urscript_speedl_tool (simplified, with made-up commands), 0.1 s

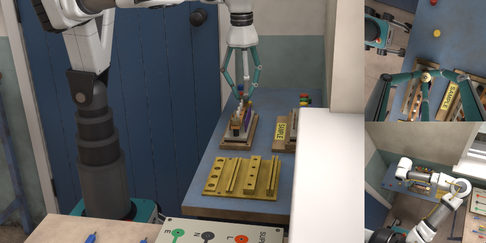R 139 491 1249, 1 100 0, 89 -1 -46, 18, tips 0 -14 201, 14 8 201, -14 8 201. Base. Camera 569, -3 41 91, 100 7 0

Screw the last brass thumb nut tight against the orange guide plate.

speedl(in_tool([0.001, 0.005, 0.000, 0.02, -0.02, 1.69]), a=5)
rq_move(251)
set_thumb([0.000, 0.000, 0.000])
set_index([0.000, 0.000, 0.000])
set_middle([0.000, 0.000, 0.000])
set_base([0.000, 0.000, 0.00])
